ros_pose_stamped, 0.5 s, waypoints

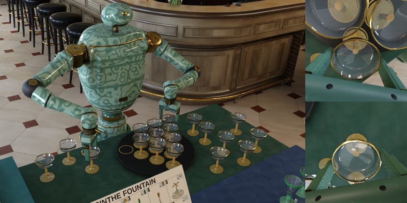R 404 -320 107, 0 0 -100, 71 -70 -1, 89. L 361 181 122, -6 5 -100, -87 -48 3, 89. Base. Camera 1699 -846 1136, -73 50 -47, 55 84 3
right_pose: {position: {x: 0.4037, y: -0.3201, z: 0.1072}, orientation: {x: -0.923, y: -0.385, z: 0.001, w: 0.003}}
right_gripper: {position: 0.0893}
left_pose: {position: {x: 0.3609, y: 0.1809, z: 0.1219}, orientation: {x: -0.860, y: 0.508, z: 0.039, w: 0.004}}
left_gripper: {position: 0.0888}
base: {forward: 0.0000, left: 0.0000, turn_left: 0.000}

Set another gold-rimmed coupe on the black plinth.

right_pose: {position: {x: 0.4040, y: -0.3200, z: 0.1112}, orientation: {x: -0.923, y: -0.385, z: 0.001, w: 0.002}}
right_gripper: {position: 0.0836}
left_pose: {position: {x: 0.3606, y: 0.1813, z: 0.1253}, orientation: {x: -0.860, y: 0.508, z: 0.038, w: 0.004}}
left_gripper: {position: 0.1098}
